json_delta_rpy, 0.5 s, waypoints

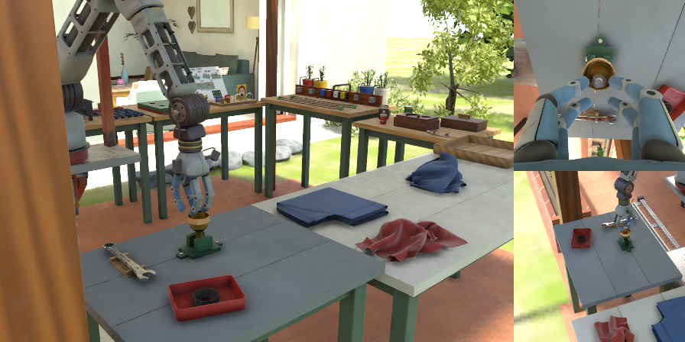R 673 158 133, 0 0 -100, 100 9 0, 28, tips 19 -22 147, 18 22 147, -18 21 146, -18 -21 146. Camera 1692 -491 590, -73 62 -29, 65 76 0

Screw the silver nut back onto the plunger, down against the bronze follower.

{"arm": {"position": {"x": 15.3, "y": 13.5, "z": -0.7}, "rotation": {"roll": -0.4, "pitch": -0.3, "yaw": 66.7}, "thumb": {"thumb_x": 0.0, "thumb_y": 0.0, "thumb_z": 0.1}, "index": {"index_x": 0.0, "index_y": -0.1, "index_z": 0.1}, "middle": {"middle_x": 0.0, "middle_y": -0.6, "middle_z": 0.2}, "ring": {"ring_x": 0.0, "ring_y": 0.2, "ring_z": 0.2}}}
